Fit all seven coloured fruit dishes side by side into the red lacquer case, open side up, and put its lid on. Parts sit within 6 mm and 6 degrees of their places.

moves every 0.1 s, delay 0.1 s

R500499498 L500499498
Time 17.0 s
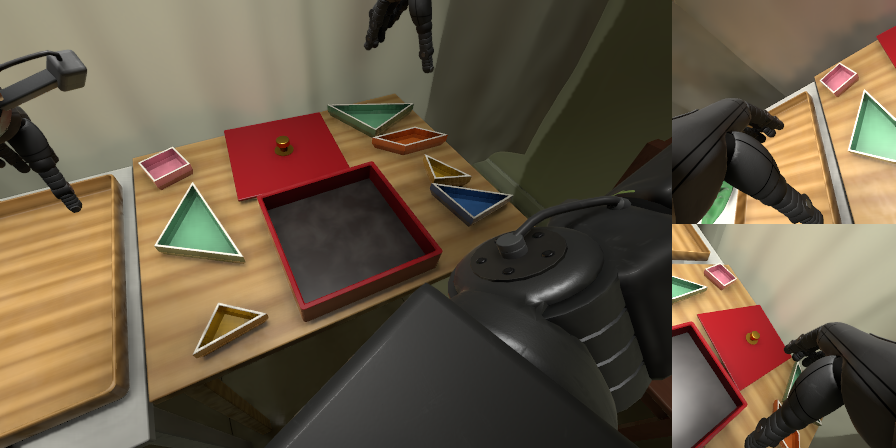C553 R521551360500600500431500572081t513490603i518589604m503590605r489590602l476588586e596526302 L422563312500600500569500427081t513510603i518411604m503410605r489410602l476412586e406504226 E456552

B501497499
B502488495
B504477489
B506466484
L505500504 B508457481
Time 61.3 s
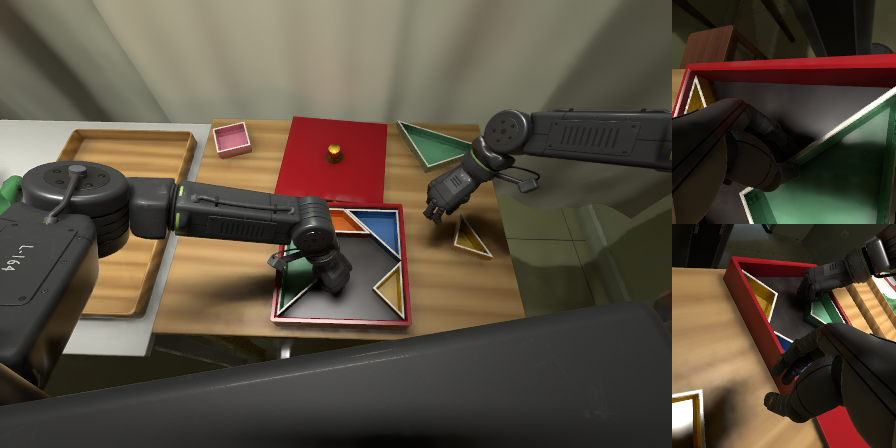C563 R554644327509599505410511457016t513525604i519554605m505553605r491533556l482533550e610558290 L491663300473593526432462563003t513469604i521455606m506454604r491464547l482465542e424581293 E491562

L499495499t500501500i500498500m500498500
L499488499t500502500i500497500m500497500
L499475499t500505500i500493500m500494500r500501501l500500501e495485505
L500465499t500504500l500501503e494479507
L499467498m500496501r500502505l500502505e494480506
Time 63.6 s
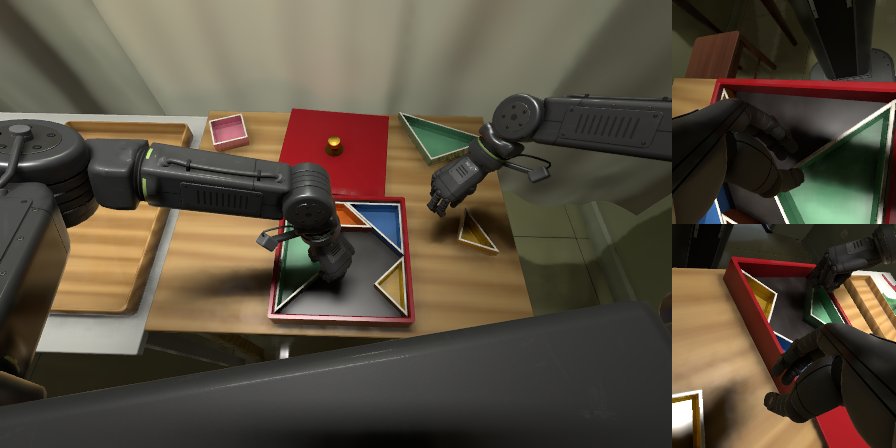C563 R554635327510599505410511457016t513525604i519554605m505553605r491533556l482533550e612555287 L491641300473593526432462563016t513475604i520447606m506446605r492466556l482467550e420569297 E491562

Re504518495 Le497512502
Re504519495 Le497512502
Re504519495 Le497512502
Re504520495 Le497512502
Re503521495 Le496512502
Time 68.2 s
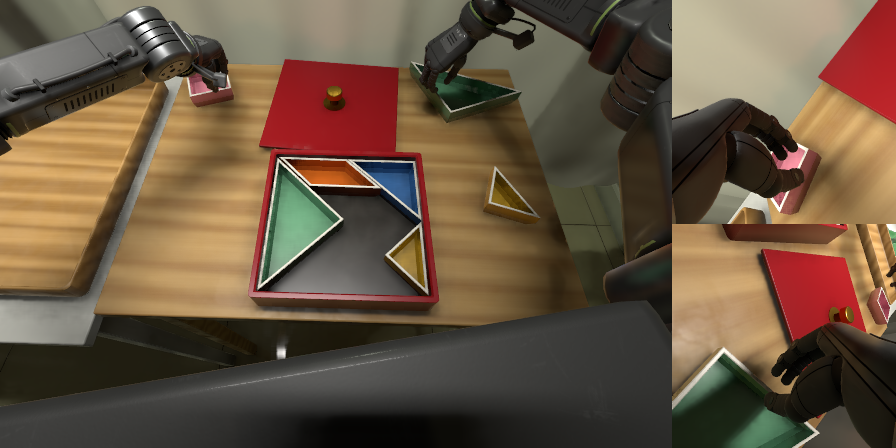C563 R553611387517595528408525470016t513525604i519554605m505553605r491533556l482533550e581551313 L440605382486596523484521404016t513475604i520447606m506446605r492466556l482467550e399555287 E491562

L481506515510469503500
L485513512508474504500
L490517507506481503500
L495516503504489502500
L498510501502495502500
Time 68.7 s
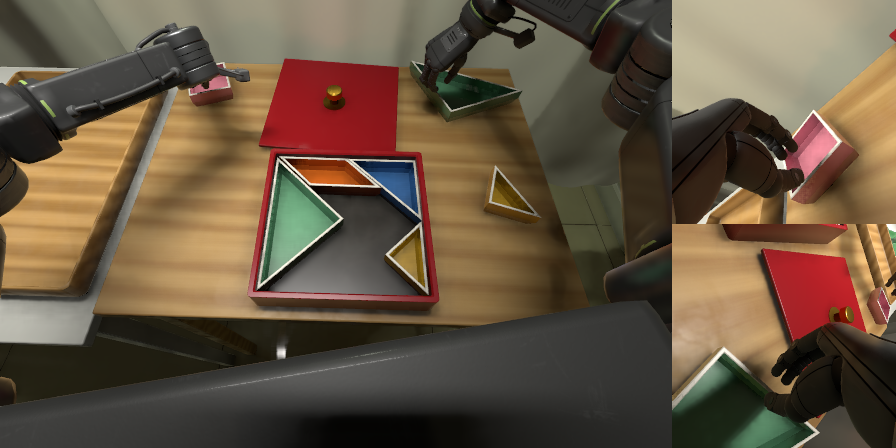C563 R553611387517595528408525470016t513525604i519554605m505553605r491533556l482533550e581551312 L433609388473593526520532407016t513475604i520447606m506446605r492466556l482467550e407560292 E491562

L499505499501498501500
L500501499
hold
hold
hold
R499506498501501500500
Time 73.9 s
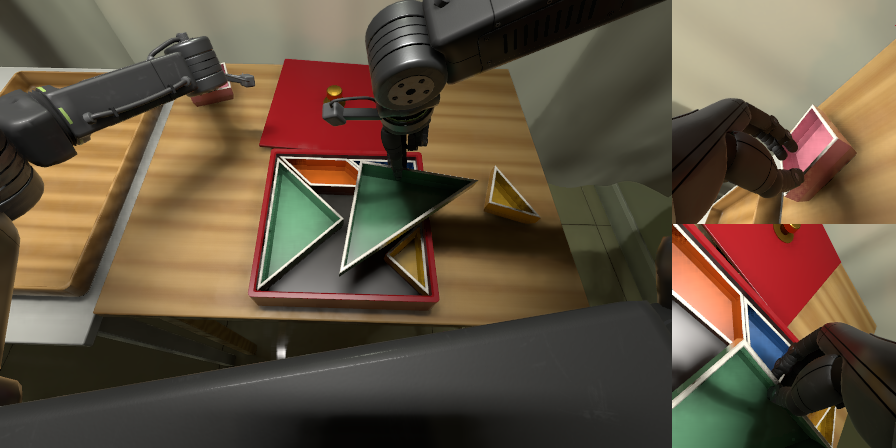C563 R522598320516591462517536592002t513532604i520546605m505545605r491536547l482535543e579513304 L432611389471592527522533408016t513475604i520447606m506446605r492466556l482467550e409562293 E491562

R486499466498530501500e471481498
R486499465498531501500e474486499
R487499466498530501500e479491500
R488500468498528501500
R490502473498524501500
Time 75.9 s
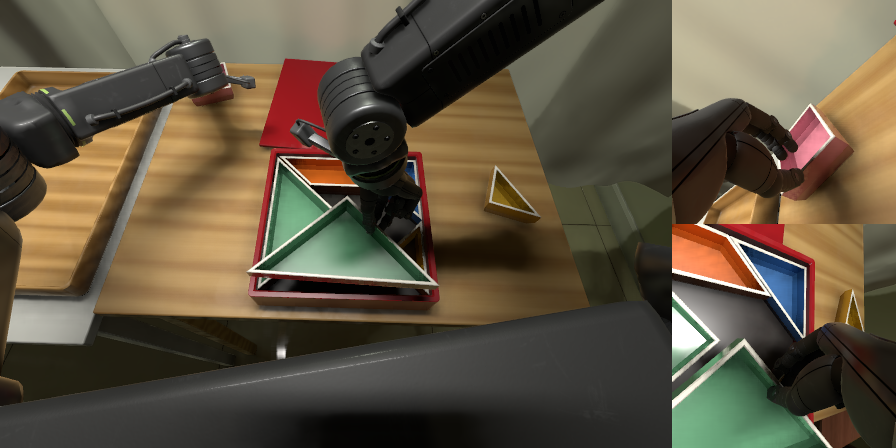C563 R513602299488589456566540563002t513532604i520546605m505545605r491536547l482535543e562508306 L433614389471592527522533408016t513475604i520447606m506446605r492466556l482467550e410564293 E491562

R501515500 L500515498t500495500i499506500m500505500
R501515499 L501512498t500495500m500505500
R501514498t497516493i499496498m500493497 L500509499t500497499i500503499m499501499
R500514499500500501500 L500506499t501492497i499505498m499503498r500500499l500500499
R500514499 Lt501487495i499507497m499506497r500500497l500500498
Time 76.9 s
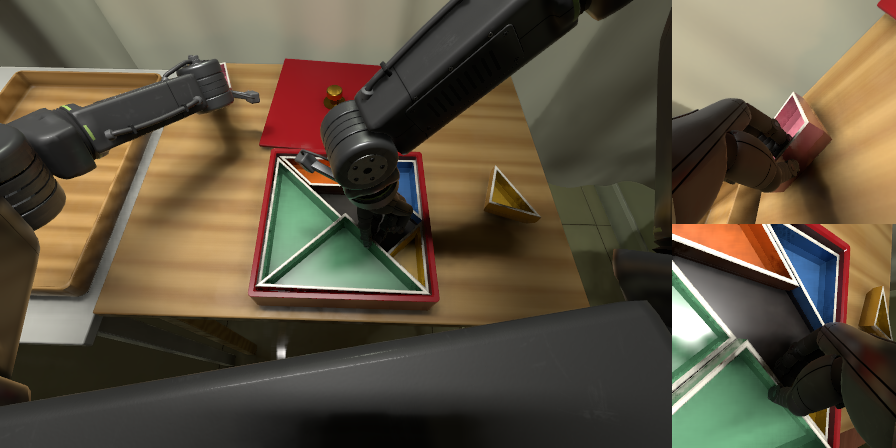C563 R513614299488587453564543563002t512532604i519547604m505546605r491536547l482535543e559516311 L433620389471592527522533408000t513466603i520454605m505453604r492466552l483467547e412567293 E491562

R501507499e495504502 Lr500500498l500500498
R500505499
R500503499 Lt502488495m500506497r500500498l500499498
hold
hold
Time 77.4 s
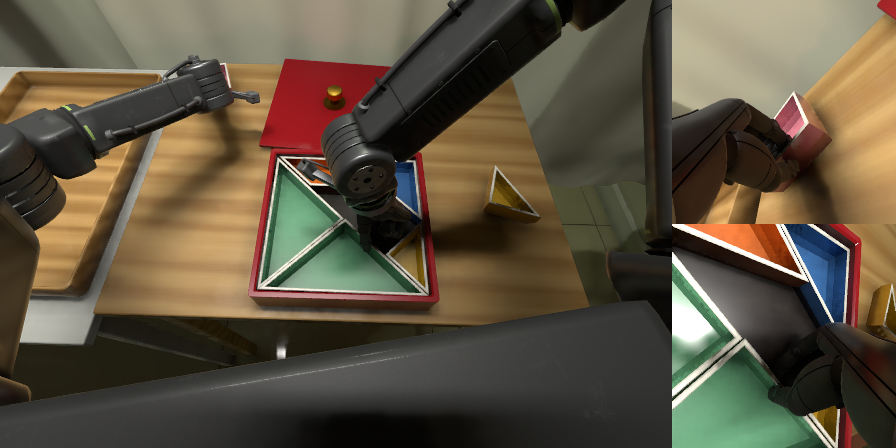C563 R513618299489587453564543564001t512532604i519547604m505546605r491536547l482535543e557518312 L433620389471592527522533408000t513466603i519454605m505453604r492467549l482466544e412567293 E491562

Rt499512495i500497499m500495497 L501498499r500499499l500499499
Rt500504499i500499500m500498499 L501494499e501494502
Rt500499500i500501500m500501500 L501484498
R501498499i500502500m500502500 L502472497501502501500
R501495499t499499499i500503500m500503500 L508461491502508501500r499499499
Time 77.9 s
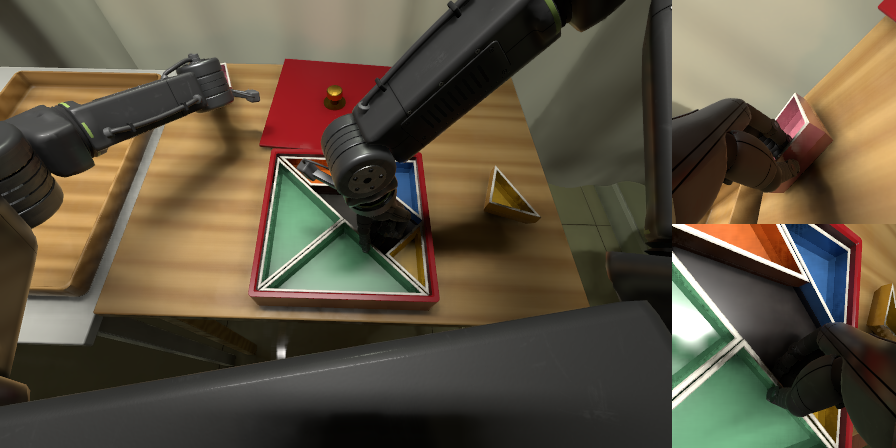C563 R513618299489587453564543563003t513530604i519547604m505546605r491536547l482535543e557518312 L433619389471592527522533408000t513466603i519454605m505453604r492466548l482465543e411565293 E491562

R501489499t499499499i500503500m500503500 L515454484503516501500
R501477500501499500500t499496499i500504500m500504500 L523455475505524501500
R503465504501496500500t500497500i500502500 L529460469507531500500e462481475
R508463513503489499500m500504501r500499502l500499502 L533472465508535500500e465488474
R515469525505481499500t500498501i500501501r500498503l500498503 L535483463507537499500e469493474
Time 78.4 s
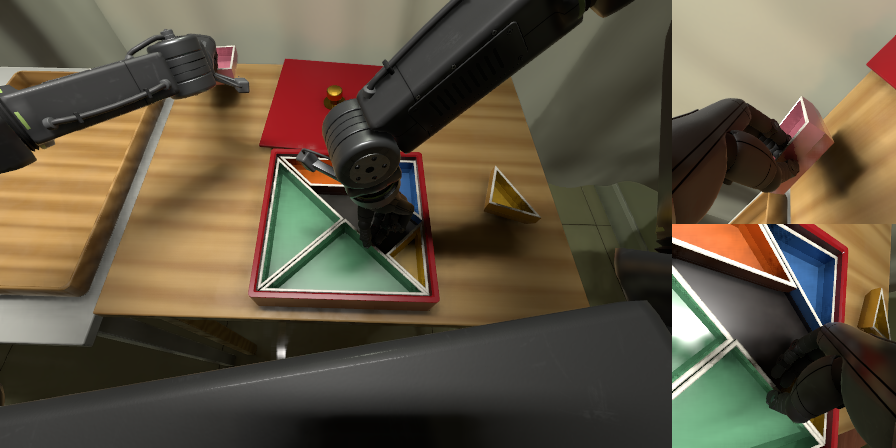C563 R514610300490588453563543565012t512527603i520552604m505551605r491536547l482535543e562512308 L441601382480589540495540408000t513466603i519454605m505452604r491465547l482465543e397557285 E491562

R521481536507472500500i500502501r500498505l501498505 L536492463507538499500e474497476
R527490544508466501500m500501500r500500504l500500503 L536497464506539498500
R531496545509462501500r500500502l500500502e543508490 L535500464506539497500t502489496m499508496r500499500
R533498543510461502500t501500500r500500502l500500501e552518489 L535500464505539496500
R534499538510461503500l501499502e563530486 L535499464504538496500
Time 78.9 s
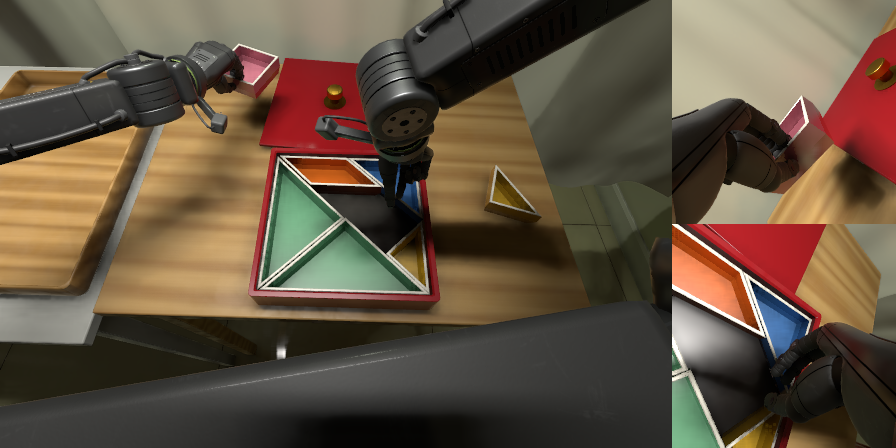C563 R522603315505591460533536587016t512525604i520553605m505553605r491535552l481533548e574510304 L455598369503586552453547425000t513466603i519454605m505452604r491465547l482465543e389555278 E491562

R535500533510461504500r500500502l501500501e573542479 L536499465503538497500
R538500527510461505500l501500501e575553470 L537499465502538497500
R540500521509461506500r500500501e574558459 L537499465502539497500
R541500514508462507500e568559449 L536499466501538498500
R542500508507462508500e558556442 L535499466500538499500
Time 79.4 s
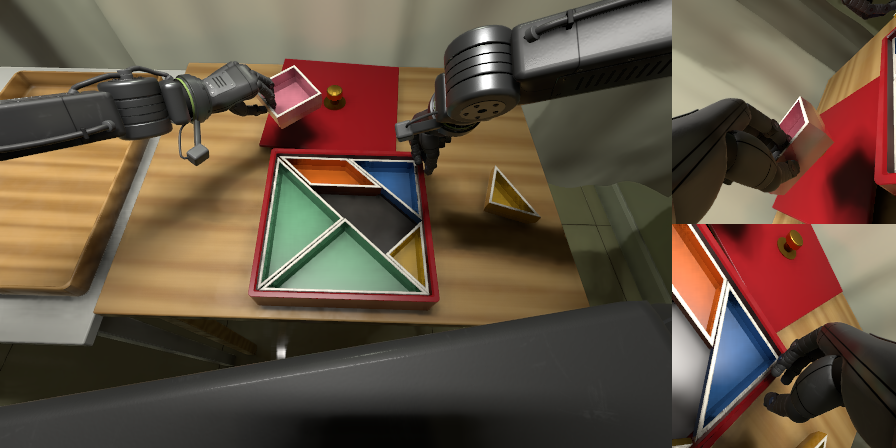C563 R539603330517597481472524593016t513525604i520553605m505554605r491534555l482533550e608532290 L472598353537582543422553466000t513466603i519454605m505453604r491464547l482465543e389546279 E491562

R543499501507462508500e546547438 L535499466499538500500
R544500496506462508500e538540438 L536499466499538500500
R544500491504462509500 L536499466499538501500
R544502487503462509500 L536499467500537502500
R541509486502465509500 L537500467500537503500
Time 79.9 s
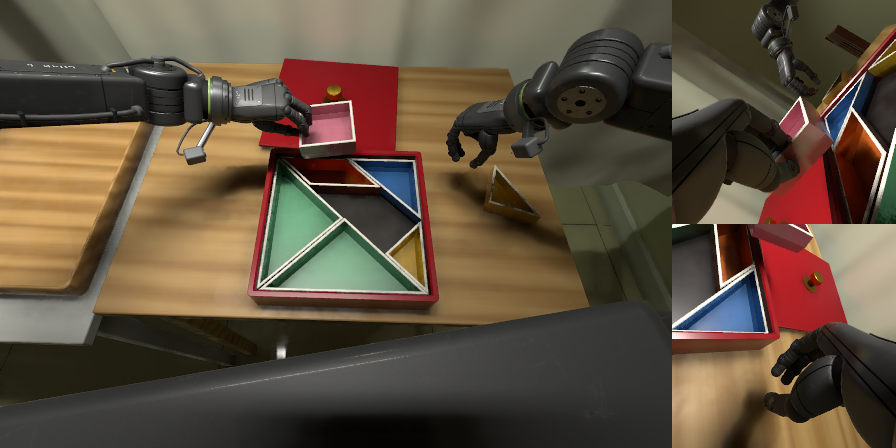C563 R556604330511599495425511565016t513525604i520553605m505554605r491534555l482533550e623549264 L488598338554582518416552511000t513467603i519454605m505453604r491464547l482465543e402538289 E491562

R534517487502470508500 L537499467501536503500
R524520490501479505500 L537499467501536504500
R514518493501487503500 L536500467501535504500
R506511496 L534505470502533503500e545511519
R501505498500497500500 L530510473502529503500e539521516
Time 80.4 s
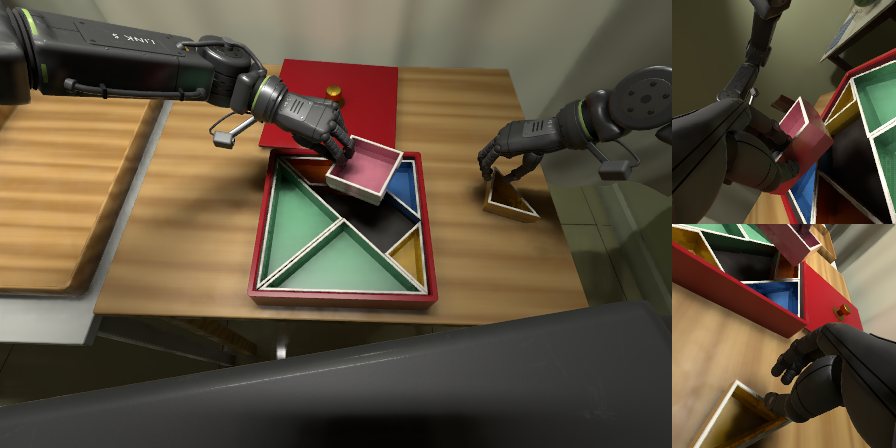C563 R567610326502600499407502537016t513525604i520553605m505554605r491534555l482533550e625552257 L502598325552585493428548549000t513467603i519454605m505453604r491464547l482465543e417536297 E491562

L521514480501521502500e528524511
L512513487501512501500e517520507
L505509493
R499499498 L502504496500502500500
L500501498
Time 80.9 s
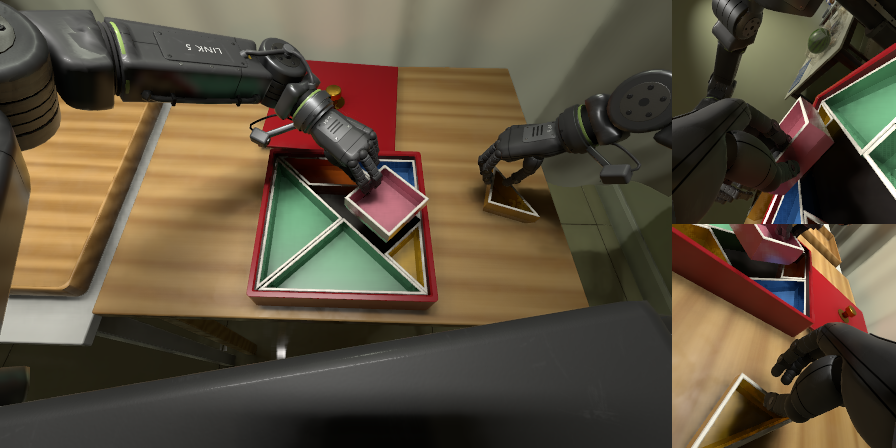C563 R568611326502600499406502535016t513525604i520553605m505554605r491534555l482533550e625552257 L510603317546587481443545569000t513467603i519454605m505453604r491464547l482465543e428543301 E491562

hold
hold
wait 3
R498498499
hold
hold
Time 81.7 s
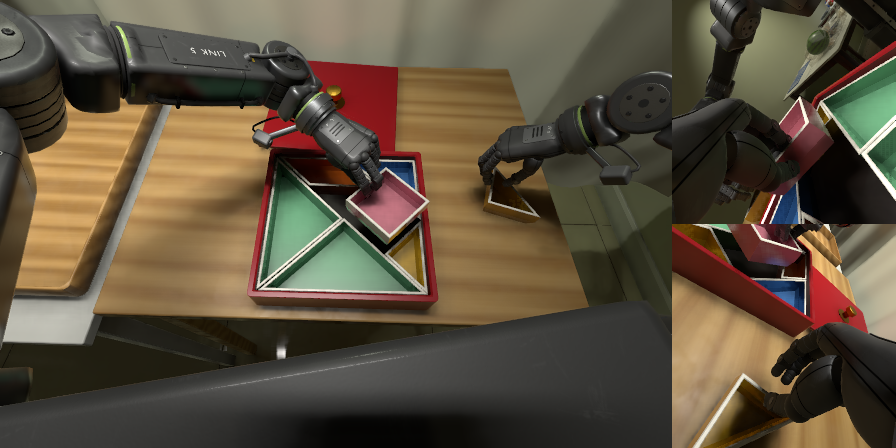C563 R568611326502600499406502535016t513525604i520553605m505554605r491534555l482533550e625552257 L510604317545587480444545569000t513467603i519454605m505453604r491464547l482465543e428544302 E491562

hold
R498506498 L498503499
R498512498 L498508499e499510500
R498516498 L498512499e500515501
R499514498t500502500i500498500m500497500 L499514499e501516501
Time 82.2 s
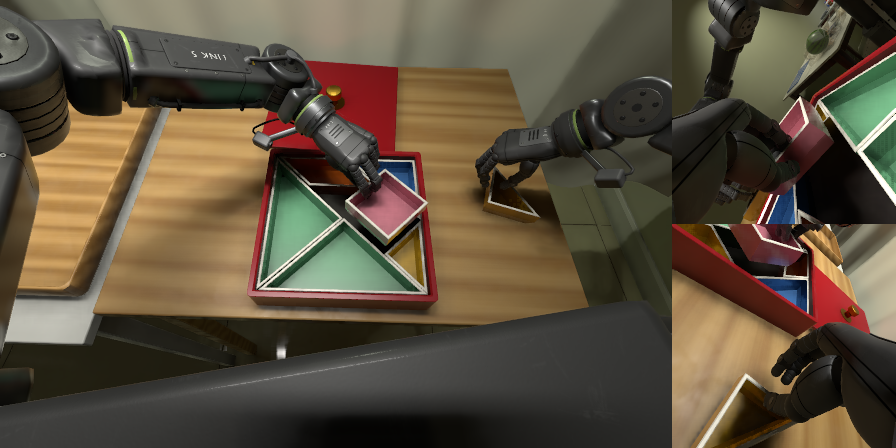C563 R567614326502600499406502535016t513525604i520553605m505554605r491534555l482533550e625552257 L510605318545587480444545569000t513467603i519454605m505453604r491464547l482465543e428545302 E491562

R499512498t500504500i500496500m500495500 L499514499e501514501
R499508498t500504500i500496500m500495500 L499514499501500501500e503512502
Rt500504500i500496500 L499513499
R499502499i500499499m500498499 L499513499
Rt500508498i500496499m500496498r500500499l500500499 L499513498
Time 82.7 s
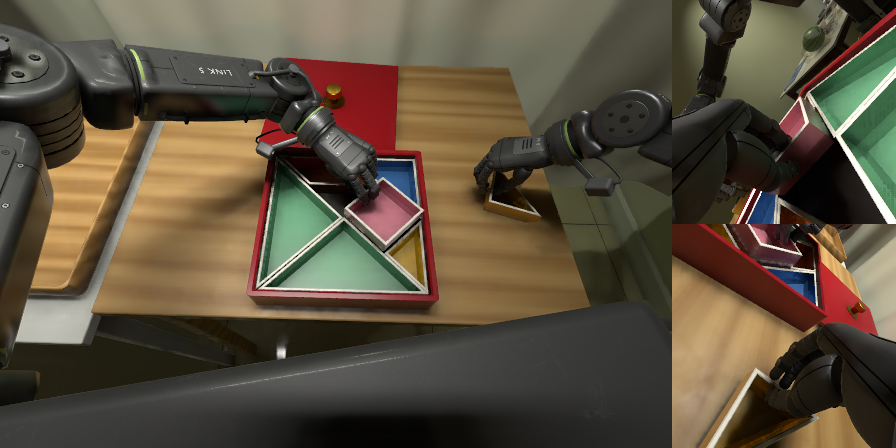C563 R567617325502600499406502535006t513530604i520549605m505548605r491534555l482533550e625552258 L510611318545587481443544570000t513467603i519454605m505453604r491464547l482465543e429549302 E491562

Rt500503500i500496500m500497500r500499501l500500501 L499513498
R499499499t500500501i500498501m500499501l500500501 L499512499m500508495
Rt500502499i500501500m500500499r500500501 L499510499
Rt501510496i499498498m500497498r500501498l500500498 L499508499
Rt502516493i499495497m499494496r500500497l501500498 L500505499
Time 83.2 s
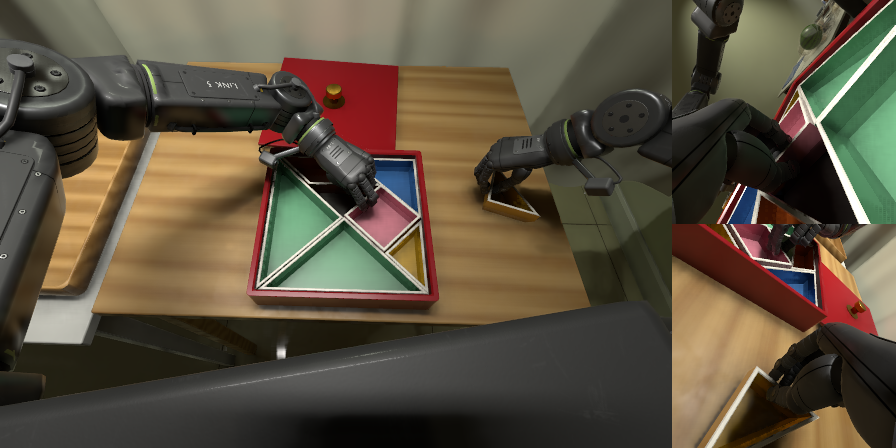C563 R567617326502600499406502535002t513532604i520547605m505547605r491534555l482533550e625552258 L510616318545587481443544570000t513467603i519454605m505453604r491464547l482465543e430553302 E491562

Ri499494497m499493497l501500498
Ri499493498r500500498l501500498
Rm500493497r500500498
Rt501513495r500500498l500500498
Rr500500498l500500498
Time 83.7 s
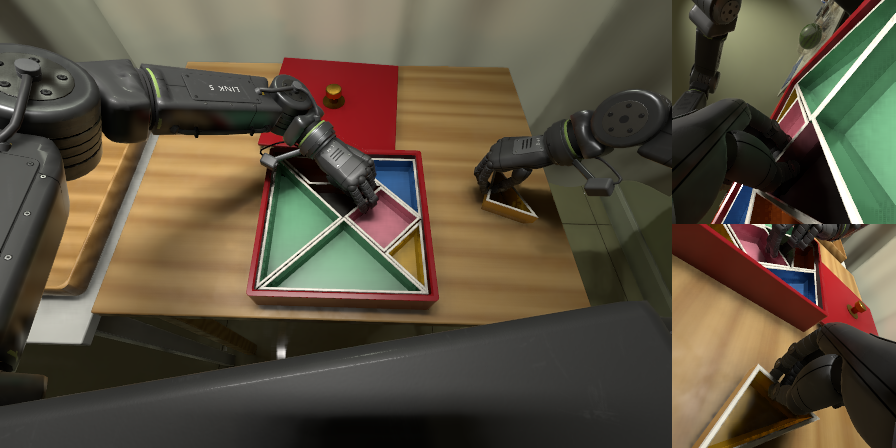C563 R567617325502600499406502535000t513534603i520547605m505546604r492534552l483533547e625552258 L510617318544588481443544570000t513467603i519454605m505453604r491464547l482465543e430554302 E491562

hold
R499498499t501514494r500500498l500501498 Lt501494498i499504499m500504498
R499496499 Lt500501500i500501500m500501500
R499491499 Li500499500m500499500
R499483498r500501499l500501499 Lt500502500i500499500m500499500
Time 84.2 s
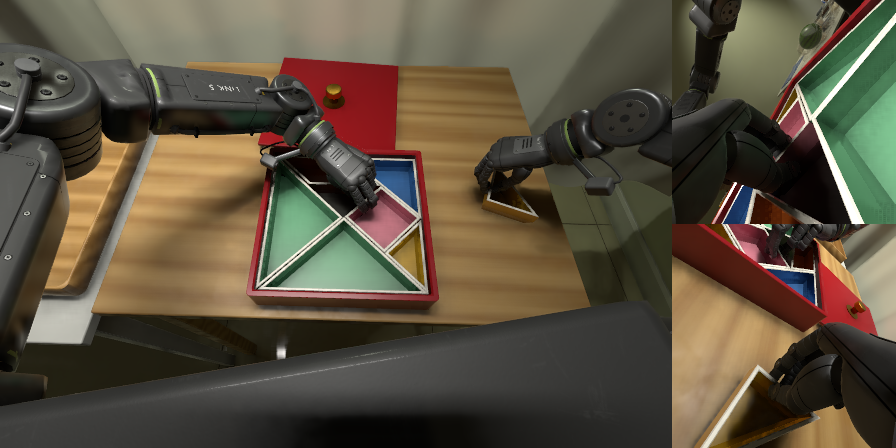C563 R567617325502600499406502535000t513534603i520546605m505546604r492534549l482534544e625552258 L510617318544588481443544570003t513468603i520453605m505452605r491464547l482465543e430554302 E491562

R499475498 L499497498t500502500i500498500m500498500
R499468498 L499494498t500503500i500497499m500497499
R499465499 L499484498t500503500m500497499
R499465499i498493497r500501499l500501499 L499471499500499500500t500503500i500496500m500497500r500500501l500501502
R499469499 L499464499500495500500t500503501i500496501m500498501r500503503l500501503
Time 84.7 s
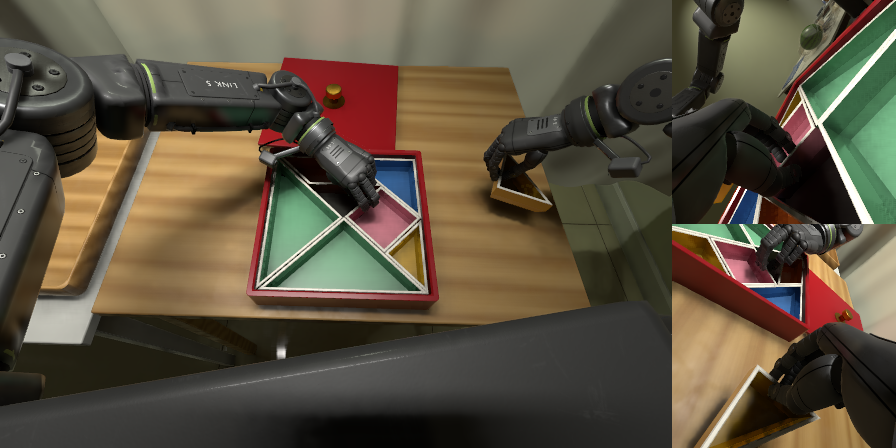C563 R567606325502600500406502535000t513534603i520546605m505546604r492534548l482535544e625552256 L510614317544588481443544570010t513471603i519450604m505449604r491464547l482465543e429553302 E491562

R500477498 L498464500500488501500t500503501m500498501r500502505l501502503
R499485498 L498472500500479502500t500508501i500493500m500493501r500501503l501501504
R499491499 L498483501500472503500t500512500i500488500m500488500r500500502l500500503
L498492501500466504500t500514500i500487500m500487500r500500502l500500503
R499498499 L498497502500463505500
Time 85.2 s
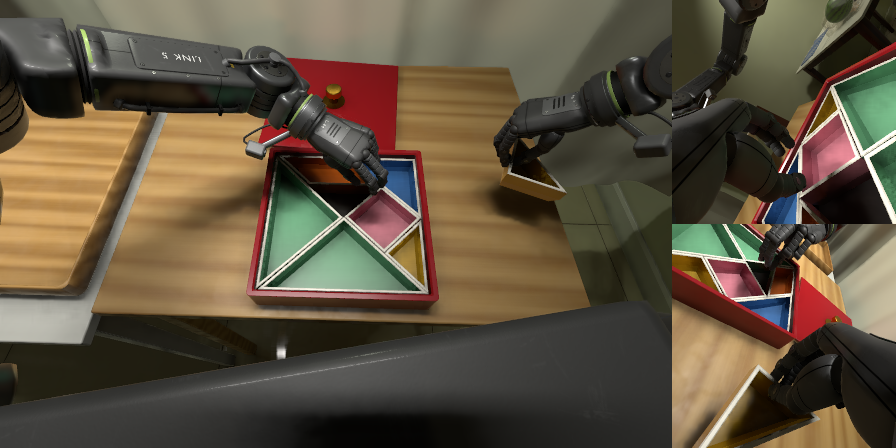C563 R567598325502600500406502535000t513534603i519546605m505546604r492535547l481536543e625552255 L510603319545589493426542553031t512482604i520438605m505439605r492466552l482467548e421542299 E491562

L497498503500462505500r500500502
L498498505499462505500r500500502l500500501
R495499498500498500500 L498499506499462505500
R488499497500495499500 L498499508498462505500
R477499496500490499500 L497499511497462505500
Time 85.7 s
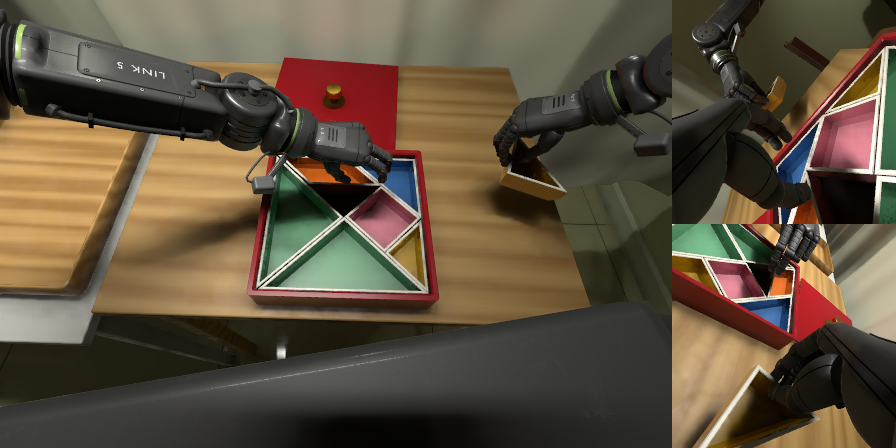C563 R567598325502600499406502534000t513534603i519546605m505546604r492535547l481536543e625552256 L510602322536592514407536505045t512489604i520432605m505432605r492466555l482467550e413534295 E491562

R466499494500485499500 L497500514496462506500
R457499493500481499500 L496499518496462506500
R452499492500479499500e487482540 L496499523495462506500
R450500491500478499500t500513495r500501499 L494499531494463505500e529483506
R449500490500477499500 L493499541493463505500e528492507
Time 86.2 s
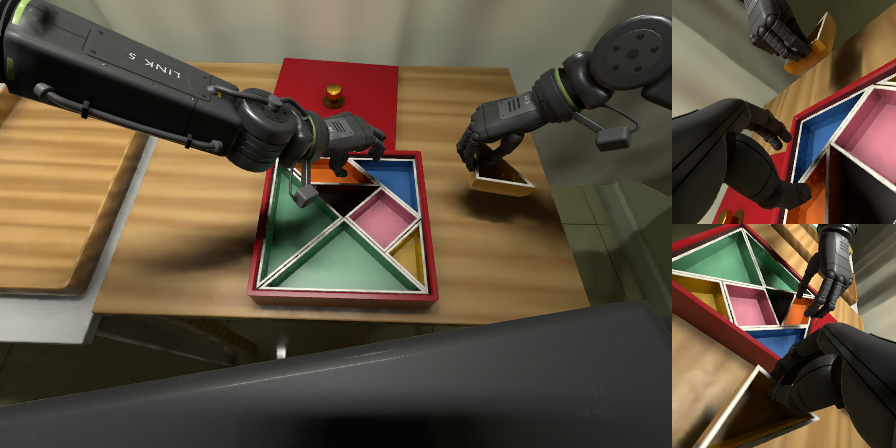C563 R551598323504600500401504511000t513534603i519546605m505546604r492535547l481536543e622548267 L508603329518596523416527453045t512489604i520432605m505432605r492466555l482467550e419525295 E491562

R449500491500477499500 L491500552491466505500e525502508
R449499491500477499500 L490499561490471504500e523508509
R449499491500477500500 L489499566490478503500e520515510
R449499491500477500500 L489498569491485502500e516524511
R448499491500478500500 L489498570492491501500e514538513
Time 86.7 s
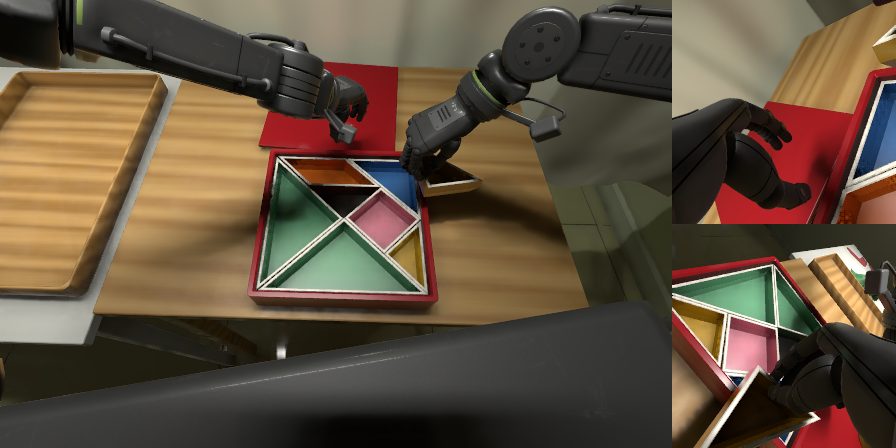C563 R528599320506600501404506474000t512533604i519546605m505546604r492536546l481536543e609541290 L503604355502599512444511418045t512489604i520432605m505432605r492466555l482467550e431527299 E491562

R448498491501478499500 L489497571492495501500e518548514
R449499490501477499500 L488501567493498501500
R449499490501477499500 L489506560494500500500
R452501490500478500500e451498533 L491511545496501499500
R456503491500480500500 L493514529498501499500
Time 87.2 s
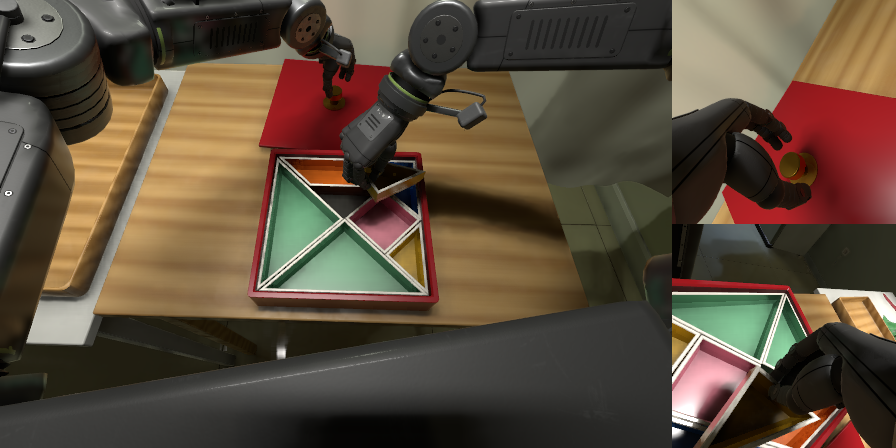C563 R510599317507600504416508447000t512533604i519546605m505546604r492536546l481536543e595538304 L500604380500600501448501415045t512489604i520432605m505432605r492466555l482467550e439542303 E491562

R465505493501485500500 L495513515
R476507495501490500500
R487506496501494500500 L498503501501500500500
R494504497
hold
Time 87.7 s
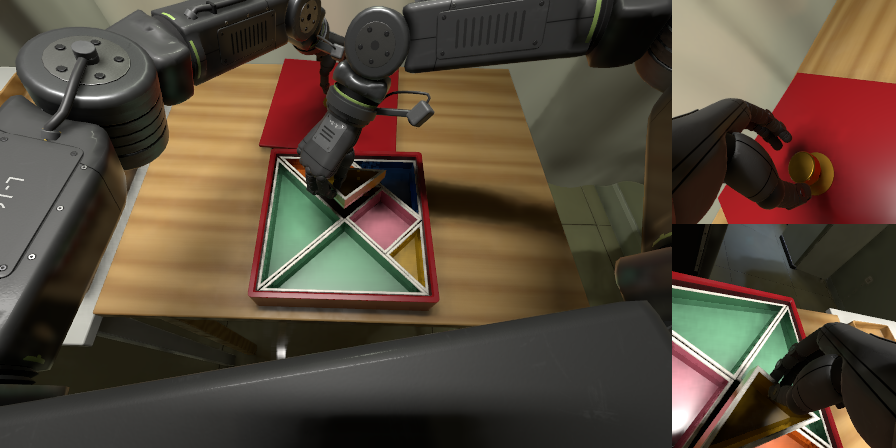C563 R498601315506600505427508432000t512533604i519546605m505546604r492536546l481536543e580539312 L499608385500600499447500415045t512489604i520432605m505432605r492466555l482467550e447552303 E491562

hold
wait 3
R500499499
L499498497
R500500499
R500500499
